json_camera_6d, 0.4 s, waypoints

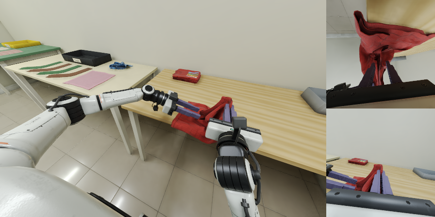R 253 -1 425, 41 -52 75, 91 23 -33, 4. L 166 21 546, 93 37 9, 17 -63 76, 40. Base. Head 24 40. Camera 449, 0 -76 -64
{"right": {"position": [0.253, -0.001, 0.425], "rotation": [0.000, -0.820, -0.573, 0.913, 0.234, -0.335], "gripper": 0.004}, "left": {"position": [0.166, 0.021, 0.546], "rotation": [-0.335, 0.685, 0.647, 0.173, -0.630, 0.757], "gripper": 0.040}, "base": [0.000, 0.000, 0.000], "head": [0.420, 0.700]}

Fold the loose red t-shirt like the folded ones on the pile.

{"right": {"position": [0.253, -0.001, 0.426], "rotation": [0.002, -0.819, -0.573, 0.913, 0.236, -0.334], "gripper": 0.001}, "left": {"position": [0.188, 0.030, 0.550], "rotation": [-0.335, 0.685, 0.647, 0.172, -0.631, 0.757], "gripper": 0.040}, "base": [0.000, 0.000, 0.000], "head": [0.419, 0.700]}
